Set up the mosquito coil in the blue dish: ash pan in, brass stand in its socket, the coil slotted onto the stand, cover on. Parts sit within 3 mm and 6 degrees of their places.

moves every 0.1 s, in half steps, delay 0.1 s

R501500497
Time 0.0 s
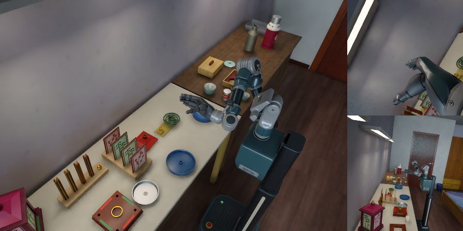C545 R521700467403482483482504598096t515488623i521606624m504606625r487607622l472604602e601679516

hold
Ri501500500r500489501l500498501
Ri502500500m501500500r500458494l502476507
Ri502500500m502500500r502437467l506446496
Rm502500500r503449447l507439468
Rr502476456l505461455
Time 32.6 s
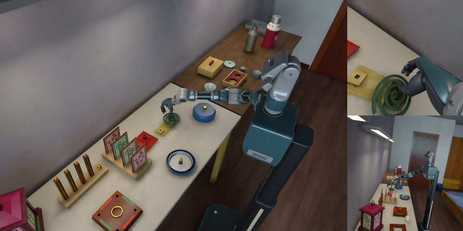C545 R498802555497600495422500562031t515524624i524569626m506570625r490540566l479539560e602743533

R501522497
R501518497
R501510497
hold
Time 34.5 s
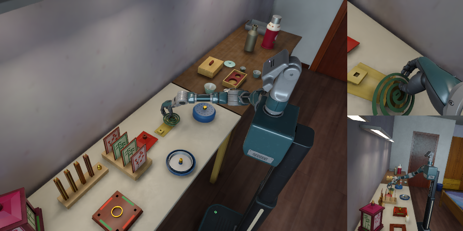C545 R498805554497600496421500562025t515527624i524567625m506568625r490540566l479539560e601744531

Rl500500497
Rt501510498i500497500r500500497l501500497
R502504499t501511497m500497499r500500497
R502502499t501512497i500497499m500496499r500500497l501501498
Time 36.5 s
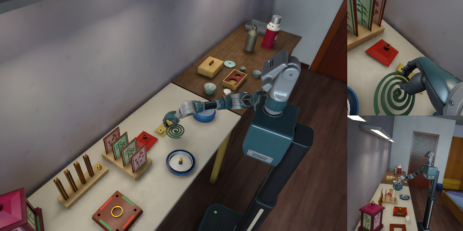C545 R505791507497600496413500550020t515531624i523562624m506570626r490543556l478542551e605750528

R516504391500490500500e484522472
R514506392500490500500
R515508394502490499500
R516514397501492497500
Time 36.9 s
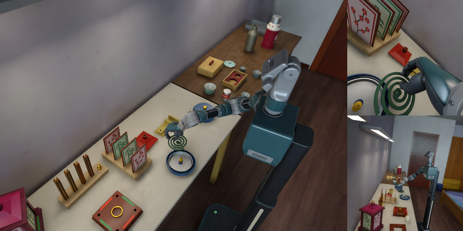C545 R508792485498600496410500543020t515531624i523562624m506570626r490543556l478542551e602755521

R513516407500492500500
R511518427
R508518449500496500500
R505514471
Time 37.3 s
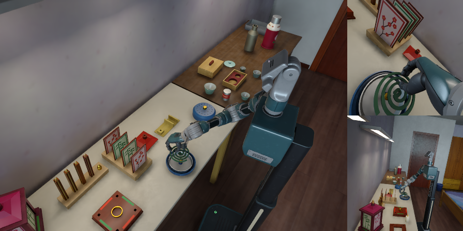C545 R510796470498600496408500540020t515531624i523562624m506570626r490543556l478542551e600760513

hold
hold
hold
R507502496500506506500
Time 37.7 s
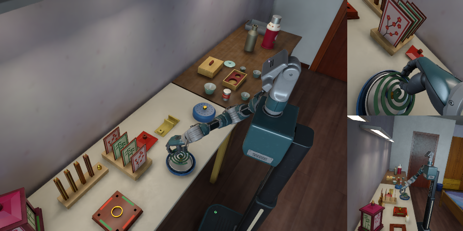C545 R510797469498600496408500539020t515531624i523562624m506570626r490543556l478542551e600761512

R515506495502512512500
R515510495503510509500
R508510497
hold
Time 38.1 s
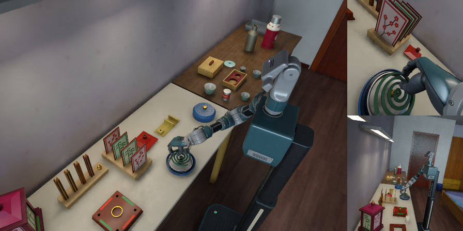C545 R512798469492600497411494545020t515531624i523562624m506570626r490543556l478542551e603762511

hold
hold
hold
R503502495
R503504495
